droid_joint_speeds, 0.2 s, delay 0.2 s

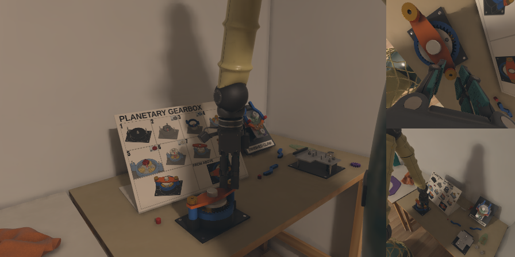R joints 147 -5 -4 136 29 -12 127, 515 -232 102, 1 0 -100, 41 -91 1, 32. Torso joints 569. Base. Camera 198 386 431, 56 -79 -26, -82 -57 -3

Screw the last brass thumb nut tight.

[0.00, 0.20, 0.08, -0.01, -0.95, 0.01, -1.18, 0.71, 0.000, 0.000, 0.000, 0.00]
